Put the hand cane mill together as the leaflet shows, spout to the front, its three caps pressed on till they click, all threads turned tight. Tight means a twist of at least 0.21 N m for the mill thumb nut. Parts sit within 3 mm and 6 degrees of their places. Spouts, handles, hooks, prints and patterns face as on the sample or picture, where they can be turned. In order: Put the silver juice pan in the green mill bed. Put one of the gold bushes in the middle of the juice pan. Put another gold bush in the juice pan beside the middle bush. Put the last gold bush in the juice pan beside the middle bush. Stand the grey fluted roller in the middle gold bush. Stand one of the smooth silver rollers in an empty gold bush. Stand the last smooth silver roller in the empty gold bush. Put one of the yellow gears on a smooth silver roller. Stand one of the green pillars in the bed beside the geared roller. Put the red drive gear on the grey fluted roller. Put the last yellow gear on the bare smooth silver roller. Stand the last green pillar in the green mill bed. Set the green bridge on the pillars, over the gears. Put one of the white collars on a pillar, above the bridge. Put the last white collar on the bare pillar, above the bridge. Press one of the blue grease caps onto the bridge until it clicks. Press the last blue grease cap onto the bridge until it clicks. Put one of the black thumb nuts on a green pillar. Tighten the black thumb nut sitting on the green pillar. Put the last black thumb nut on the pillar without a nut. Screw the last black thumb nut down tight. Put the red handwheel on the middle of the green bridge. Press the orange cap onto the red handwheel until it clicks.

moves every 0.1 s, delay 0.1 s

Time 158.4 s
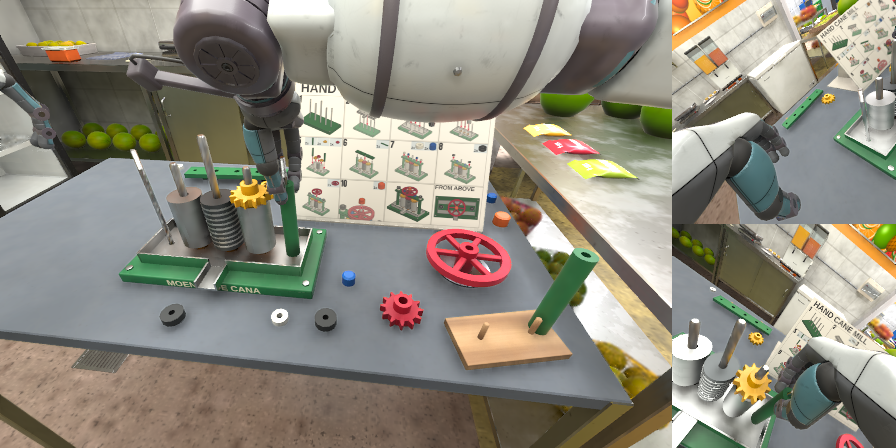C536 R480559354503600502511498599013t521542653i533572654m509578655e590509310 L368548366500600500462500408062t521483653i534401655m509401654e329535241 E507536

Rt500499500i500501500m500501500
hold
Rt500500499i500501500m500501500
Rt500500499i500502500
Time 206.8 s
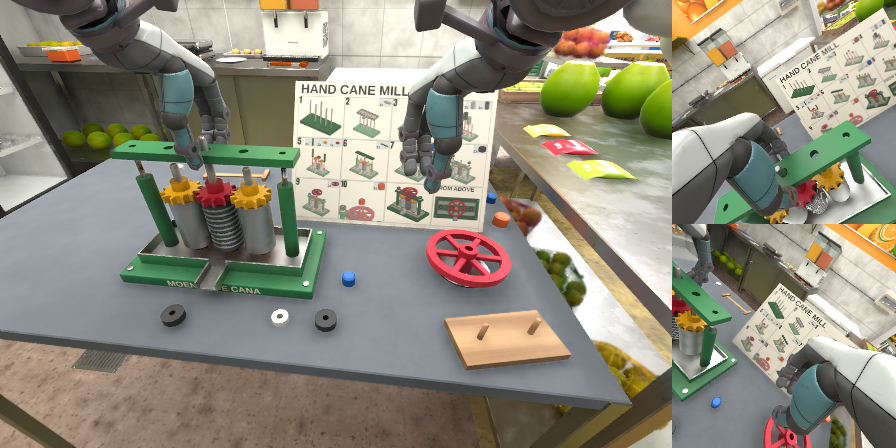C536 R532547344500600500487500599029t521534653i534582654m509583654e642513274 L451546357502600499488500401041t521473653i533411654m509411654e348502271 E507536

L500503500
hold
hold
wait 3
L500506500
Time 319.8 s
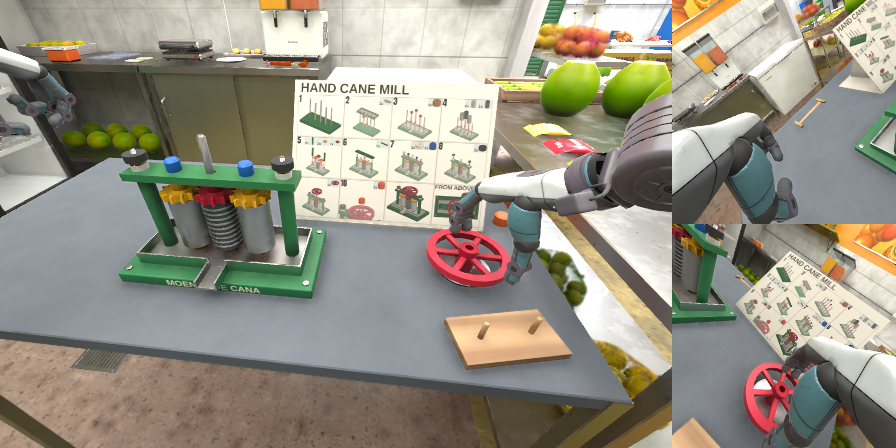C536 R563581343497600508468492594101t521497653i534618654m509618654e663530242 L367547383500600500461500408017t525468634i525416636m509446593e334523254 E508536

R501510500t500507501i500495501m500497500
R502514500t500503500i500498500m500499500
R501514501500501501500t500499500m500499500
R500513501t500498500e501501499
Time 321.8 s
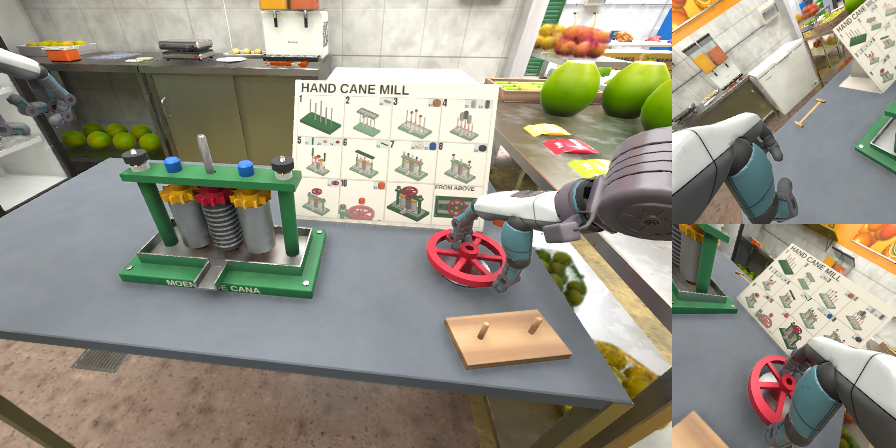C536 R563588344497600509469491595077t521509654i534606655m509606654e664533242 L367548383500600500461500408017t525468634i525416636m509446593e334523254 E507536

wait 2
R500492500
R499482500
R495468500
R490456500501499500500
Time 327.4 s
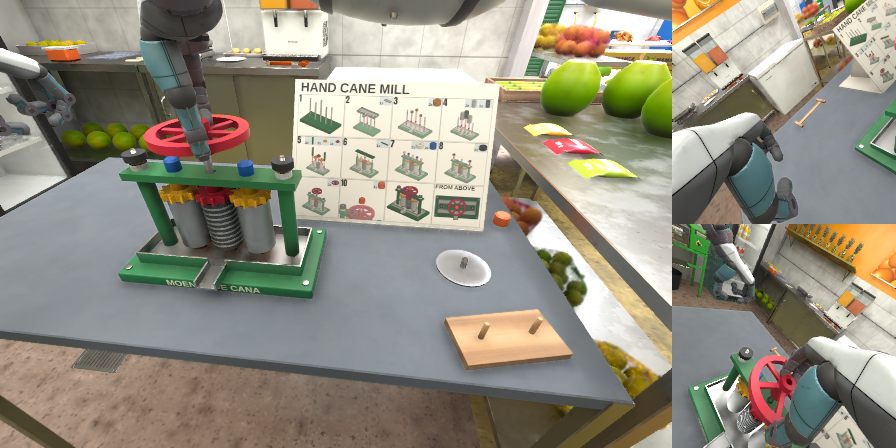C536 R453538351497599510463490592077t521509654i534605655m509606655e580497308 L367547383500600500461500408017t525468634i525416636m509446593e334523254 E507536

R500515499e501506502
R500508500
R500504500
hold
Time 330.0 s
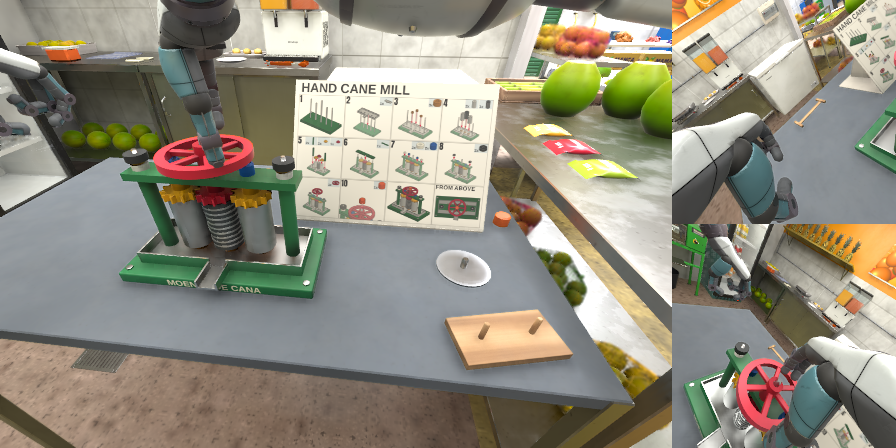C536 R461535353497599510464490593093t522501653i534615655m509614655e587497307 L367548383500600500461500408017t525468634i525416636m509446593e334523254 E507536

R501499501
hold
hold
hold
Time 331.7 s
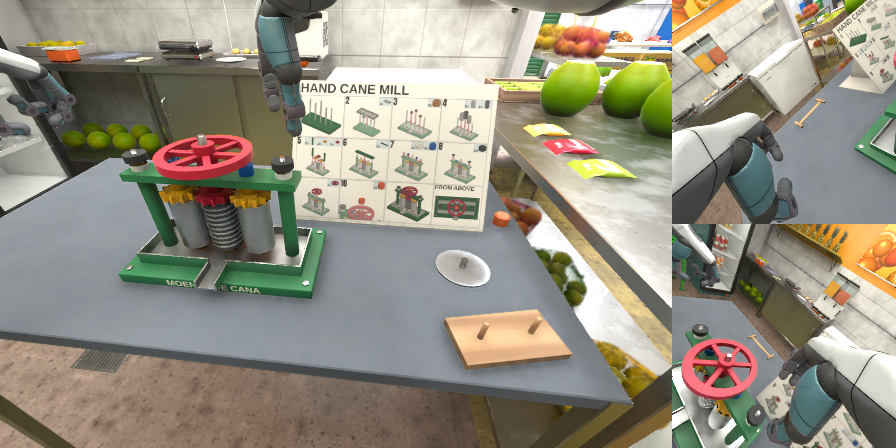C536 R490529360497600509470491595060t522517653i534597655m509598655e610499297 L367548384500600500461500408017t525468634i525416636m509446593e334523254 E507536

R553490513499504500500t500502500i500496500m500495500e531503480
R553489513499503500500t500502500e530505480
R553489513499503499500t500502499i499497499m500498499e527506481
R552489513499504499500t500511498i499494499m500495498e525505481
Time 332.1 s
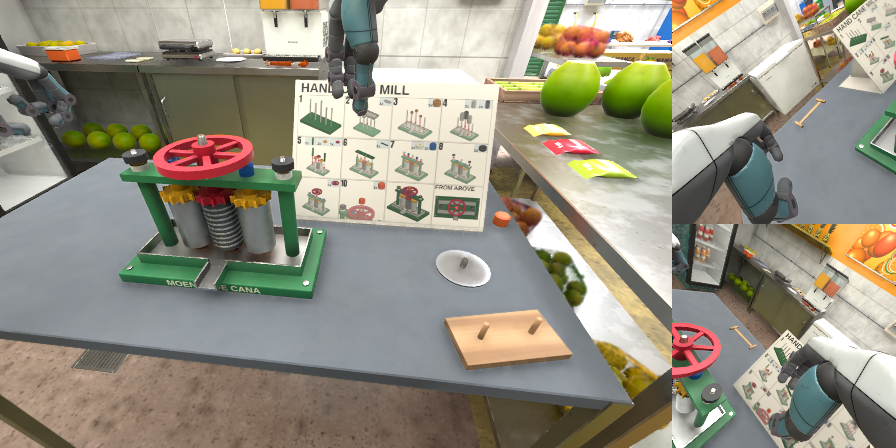C536 R513524366498600507475492597049t522522653i534592655m509592655e624501288 L367547383500600500461500408017t525468634i525416636m509446593e334523254 E507536

R552489513499504499500t499501500i500501500m501500500e524503480
R552490513499503500500i500502501e522504481
R553490513499503500500e521507482
R553491513499504499500i500501500m500501500e519507483
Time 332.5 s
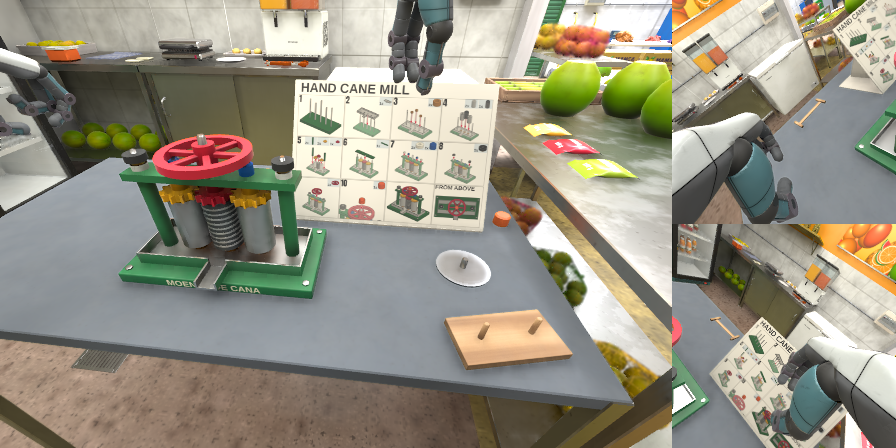C536 R536520371498600506480494598046t521525653i533591655m509591655e634504280 L367547383500600500461500408017t525468634i525416636m509446593e334523254 E507536

R553493513500504499500t500499500e517504483
R553494513500504499500e516503483
R553495513499504500500e514506486
R553497513499503500500e513507487
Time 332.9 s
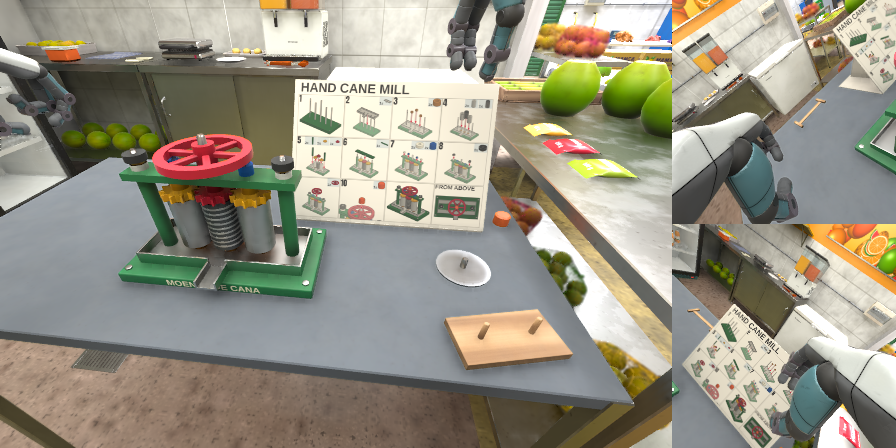C536 R559517377499600505486495599047t521524653i533592655m509592654e641506273 L367547383500600500461500408017t525468634i525416636m509446593e334523254 E507536

R553501514499503499500e512506487
R553504513500504499500
R549514512500505500500
R543526511499505500500
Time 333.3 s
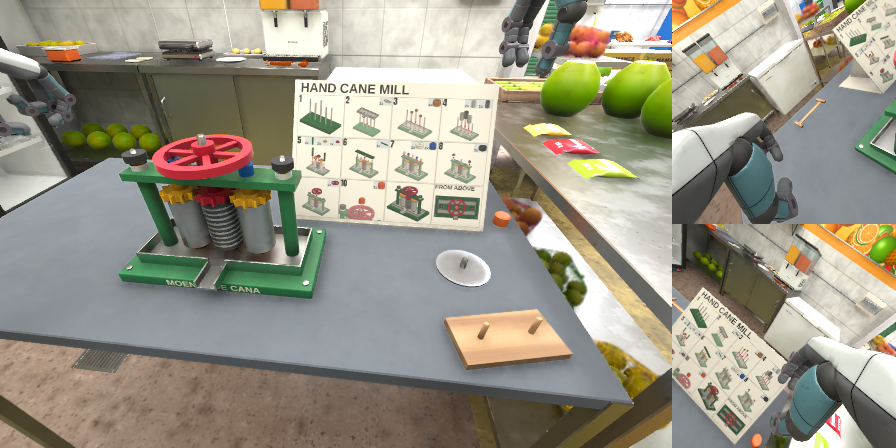C536 R582517383500600504491496600048t521524653i533592655m509592654e646510267 L367548383500600500461500408017t525468634i525416636m509446593e334523254 E507536

R532540508499504499500e512516489
R519549505499504499500
R508553502499504500500
R502555501500504500500e508521495
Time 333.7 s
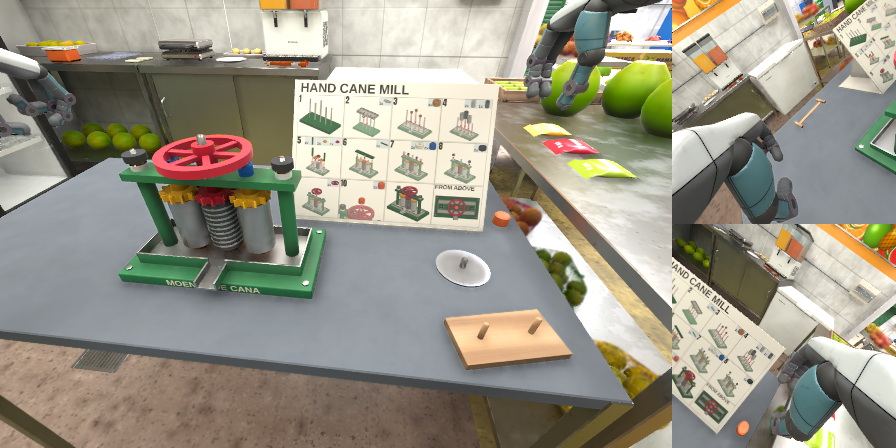C536 R594536386500600502498498600048t521524653i533592655m509592654e651519264 L367547383500600500461500408017t525468634i525416636m509446593e334523254 E508536

R500555500500504500500e507518494
R500555499499503500500e506518495
R500555499499503500500e504520498
R500555500499504500500e503520499
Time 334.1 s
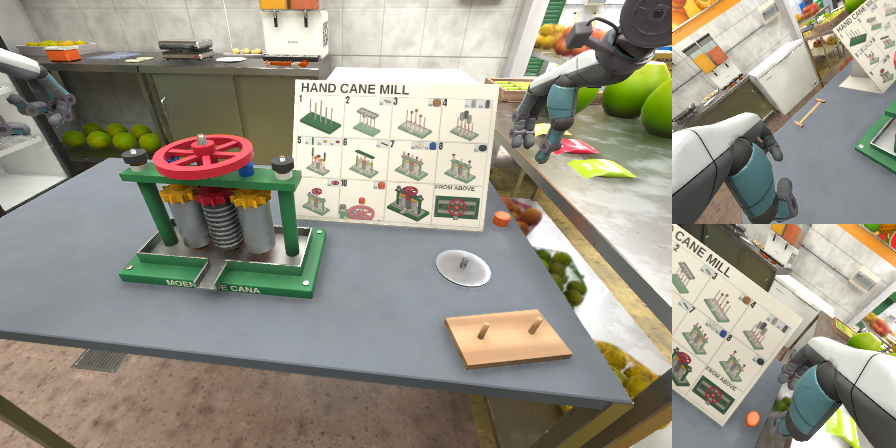C536 R595560386500600501503499600048t521524653i533592655m509592654e654527262 L367548383500600500461500408017t525468634i525416636m509446593e334522254 E508536

R499552500500504500500e502518500
R500549500500503500500e503517498
R500536500500502500500e501512500
R500522500
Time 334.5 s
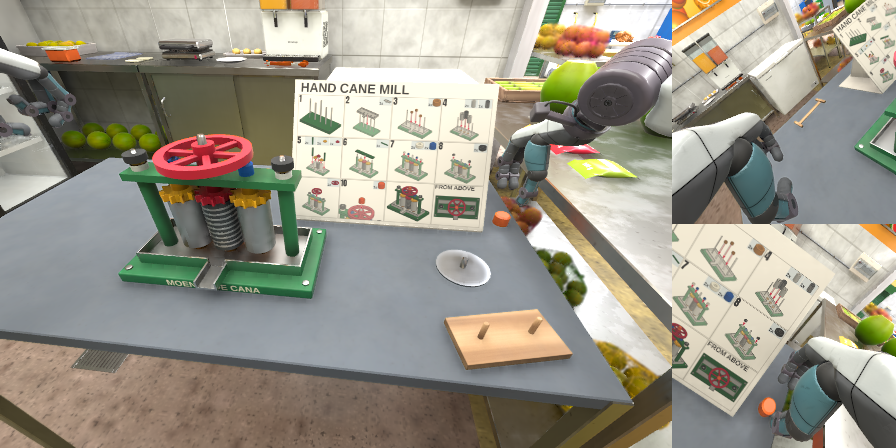C536 R595581385500600500508500600048t521524653i533592655m509592654e654534261 L367547383500600500461500408017t525468634i525416636m509446593e334523254 E507536

R500510499
hold
hold
hold
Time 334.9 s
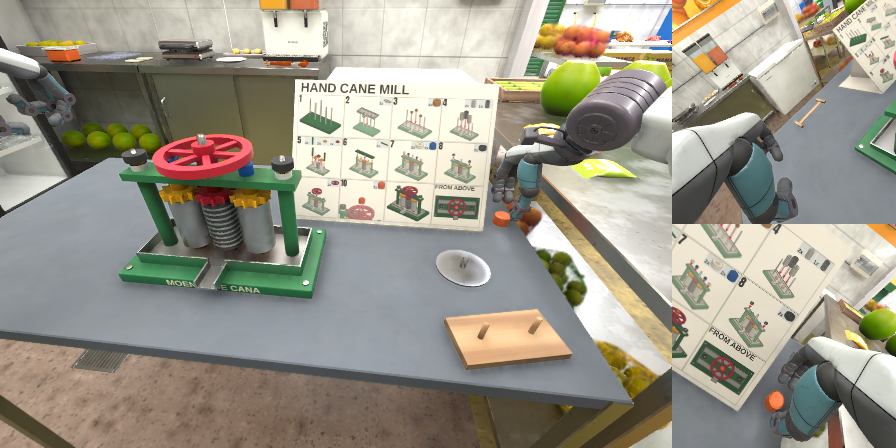C536 R595586385500600500509500600048t521524653i533592655m509592654e655535261 L367547383500600500461500408017t525468634i525416636m509446593e334523254 E507536

hold
hold
hold
R499500500
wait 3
R500505501t500504500i500497500m500496500
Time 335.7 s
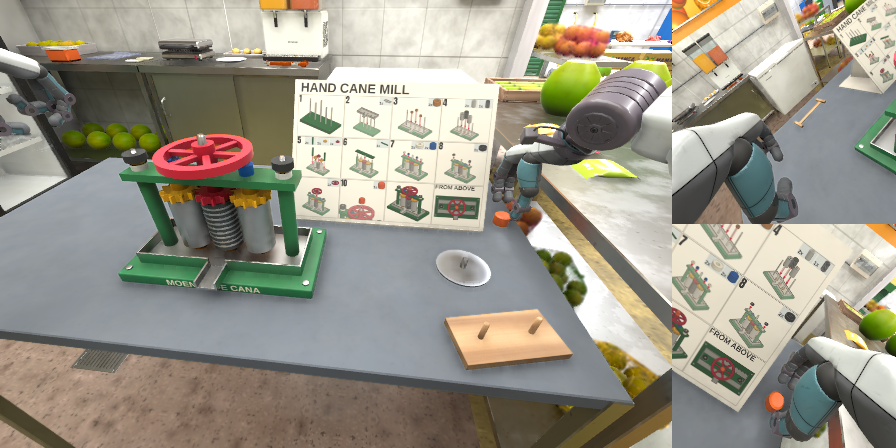C536 R594586385500600500509500600048t521524653i533592654m509592654e655535261 L367547383500600500461500408017t525468634i525416636m509446593e334523254 E507536

R499510502t501504500i500498500m500498500
R499514503t501516497i499493499m499493498
R500515502t500501500i500498500m500499500
R500514501t500506499i500496499m500496499
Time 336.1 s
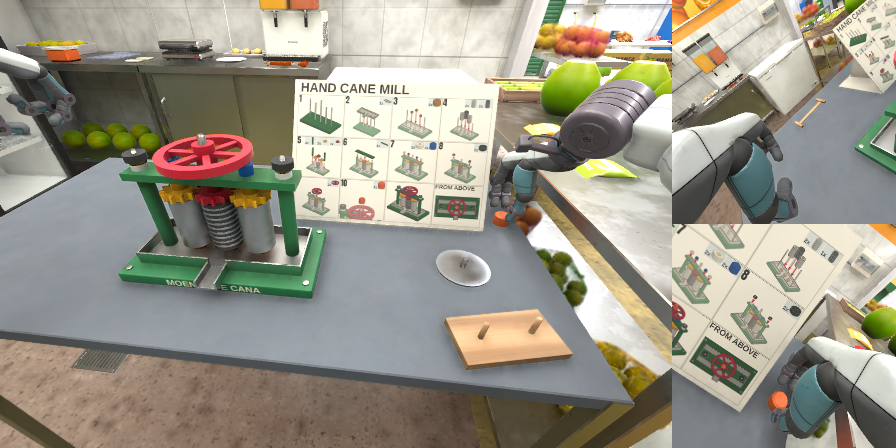C536 R594591386500600500509500600032t522534652i533587654m509586653e654537262 L367547383500600500461500408017t525468634i525416636m509446593e334523254 E507536

R500510500t500494501i501501500m500501501
R499505500t500496501
Ri500502501m500502501
hold
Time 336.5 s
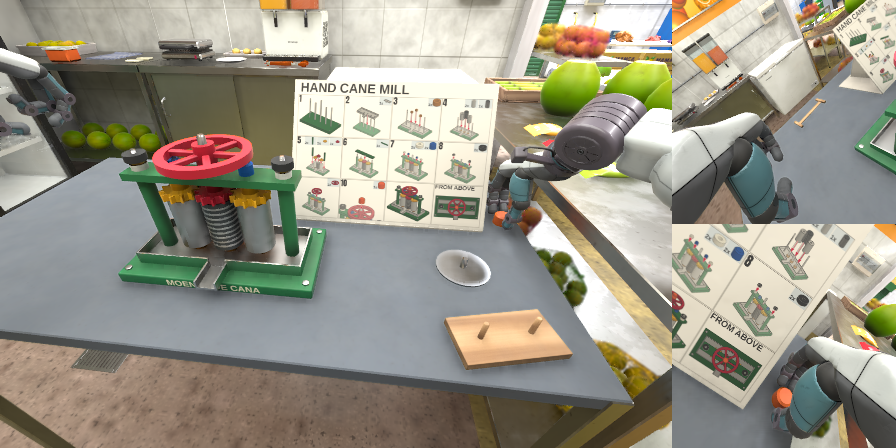C536 R594594386500600500509500600039t521528653i534588655m509588654e654539262 L367547383500600500461500408017t525468634i525416636m509446593e334523254 E507536

hold
Rt500502500i500499500m500498500
Rt500506500i500495500m500495500
Rt500509500i500492500m500491500
Rt500511500i500490500m500490500
Rt500506500m500495500
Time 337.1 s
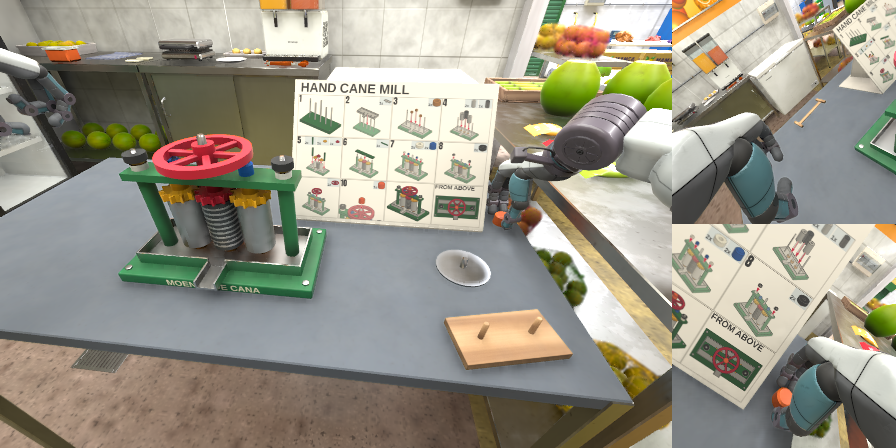C536 R594594386500600500509500600028t521534653i533582655m509582655e654539262 L367547383500600500461500408017t525468634i525416636m509446593e334523254 E507536

Rt500498500i500494500m500500499
Rt500509498i500497499m500495498
Rt502524492i499491496m499488495
Rt504536487i498486495m499483493
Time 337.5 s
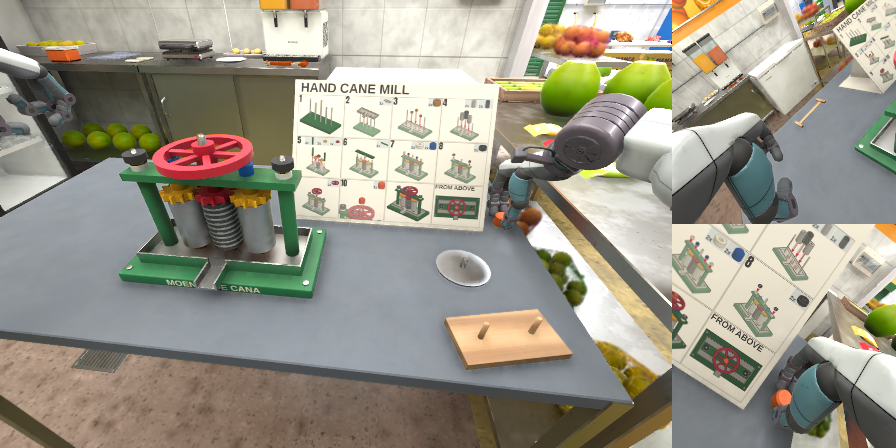C536 R594594386500600500509500600025t521534654i534578655m509580655e654539262 L367547383500600500461500408017t525468634i525416636m509446593e334523254 E507536

Rt503529490i498488496m499486494
Rm499485494
Ri497487496m499484494
Rt503528490
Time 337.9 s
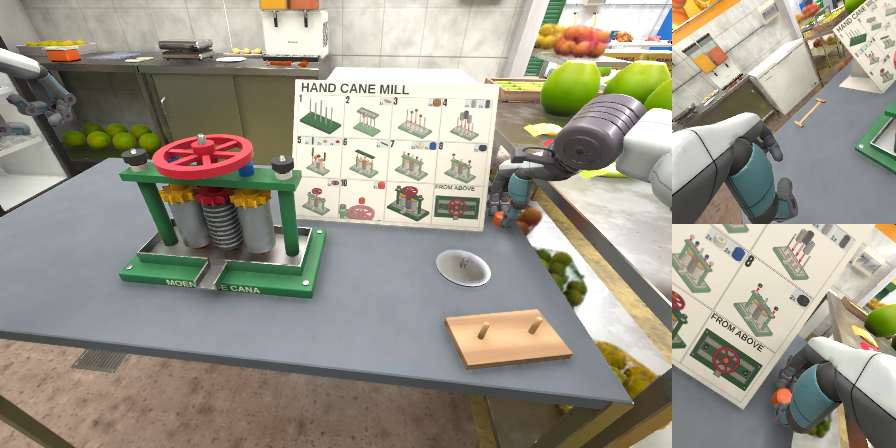C536 R594594386500600500509500600022t522537653i534578654m508580655e654539262 L367547383500600500461500408017t525468634i525416636m509446593e334523254 E507536

hold
hold
R500491500
R500480500e499489501
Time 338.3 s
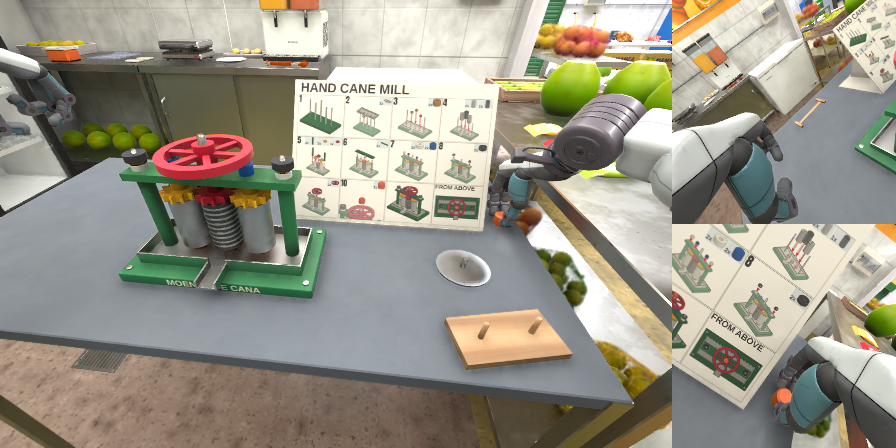C536 R594594386500600500509500600022t522537653i533579655m508580655e654538262 L367547383500600500461500408017t525468634i525416636m509446593e334523254 E507536

R500465500e500484499
R500453500e499482500
R500446500e497479502
R499445500499501500500
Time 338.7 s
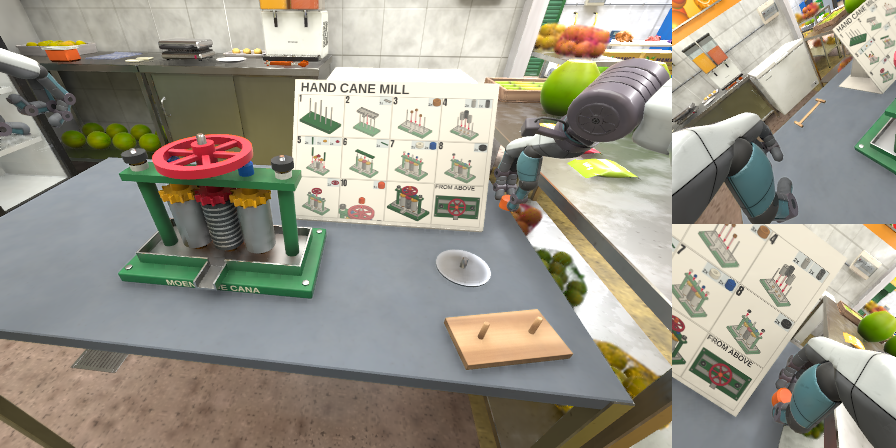C536 R594577386500600500509500600022t522537653i533579655m508580655e654530262 L367547383500600500461500408017t525468634i525416636m509446593e334522254 E507536

R495445499t501528490i498486495
R488447498e493479507
R475452496e490478511
R463461493t502530489i498485495m500483493e487481514
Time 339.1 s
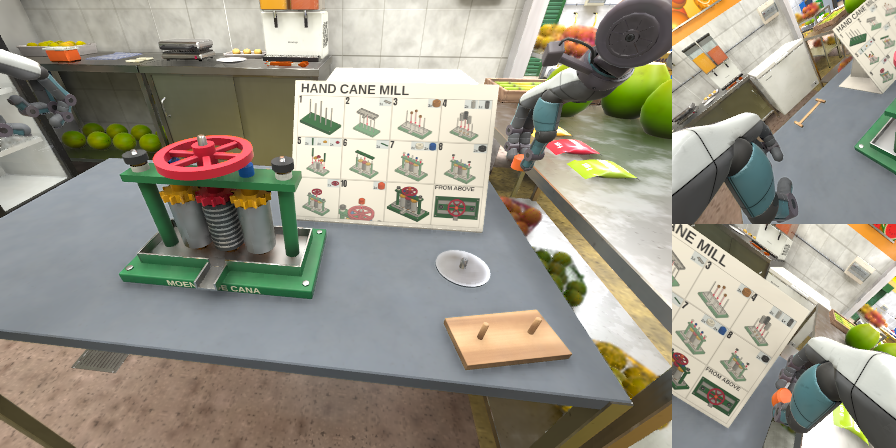C536 R590553386500600500510500600022t522537653i533578654m508580655e650521266 L367547383500600500461500408017t525468634i525416636m509446593e334523254 E508536

R454472491t502532489i498484495e485482516
R449485490e483486519
R446490491t502533487i497484494m499482492e481488521
R445492490t503537485i497482493m499480491e480488521
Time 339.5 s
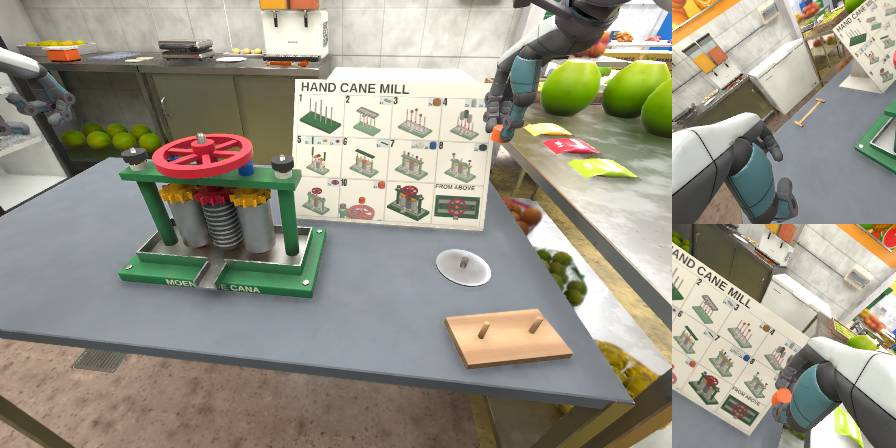C536 R570543382500600500510500600022t522537653i534578654m509580655e643515274 L367547383500600500461500408017t525468634i525416636m509446593e334523254 E507536

R446493489500501500500e478486521
R445492489i497483494e476487522
R445493490e473486523
R445494490e471486523
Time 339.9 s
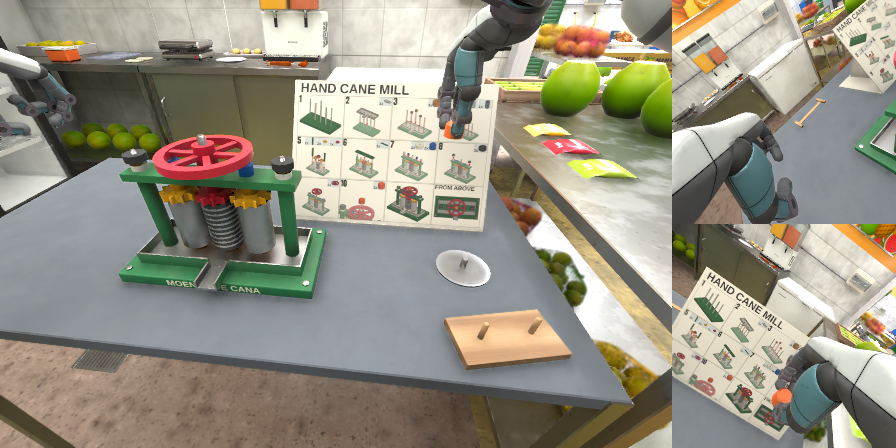C536 R546540377500600500511500599021t521537653i534577654m509580655e632509284 L367547383500600500461500408017t525468634i525416636m509446593e334523254 E507536

R445492490e470486522
R446493489e467488523
R445493490e465487522
R445493490e463486521
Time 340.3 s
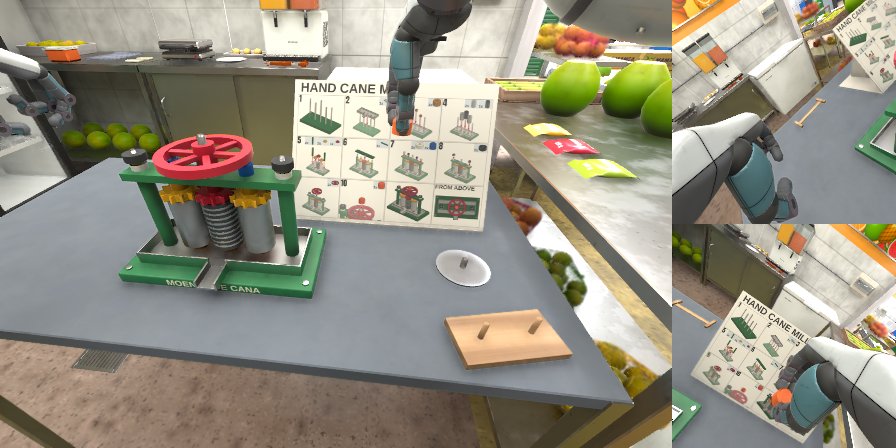C536 R522537372500600500511500599022t521537653i533578654m509580655e618503293 L367547383500600500461500408017t525468634i525416636m509446593e334523254 E507536

R445493490e461486520
R446492489e458486519
R446493489500501501500e458487517
R445493490e456486515
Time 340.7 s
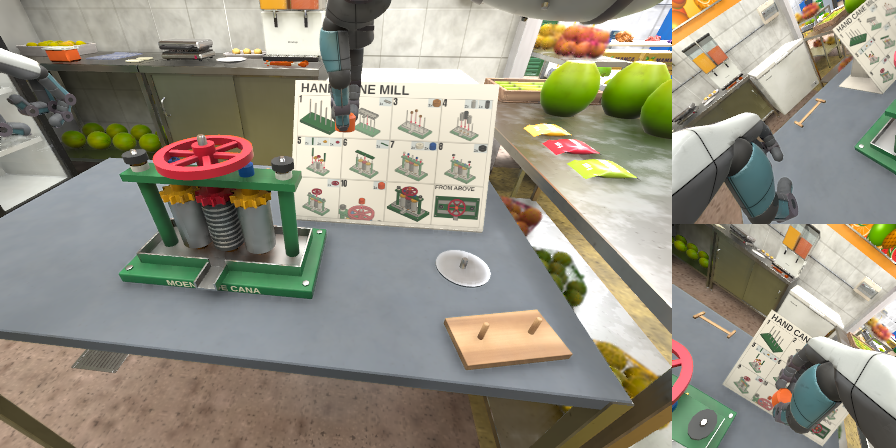C536 R498534368500600500511500599022t521537653i533578654m509580655e600497301 L367548383500600500461500408017t525468634i525416636m509446593e334523254 E507536

R445493490500500500500
R445493489
R445493489
R446493489e452490508
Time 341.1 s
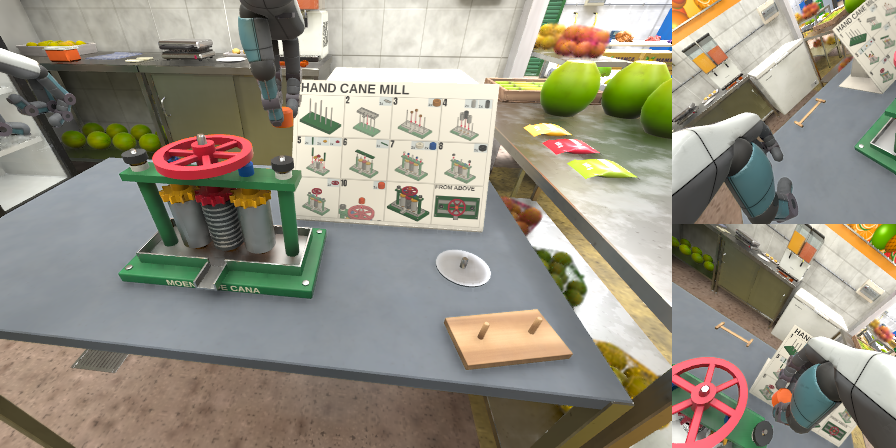C536 R474530363500600500511500599022t521537653i533578654m509580655e579493307 L367547383500600500461500408017t525468634i525416636m509446593e334523254 E507536

R448493490e453487504
R454495491
R468501494
R483508497
